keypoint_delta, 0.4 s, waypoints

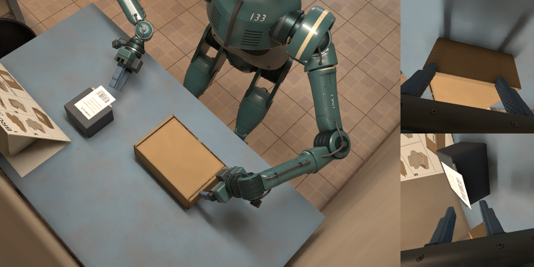R -168 1266 797, -41 41 -81, 30 91 30, 40. L 164 1267 461, -35 87 35, -71 0 -71, 100. Base. Camera 1359, 8 89 44, 100 -9 0

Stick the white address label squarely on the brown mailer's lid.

R477510493501502500500501501 L498516504501503492507503499 B500500500
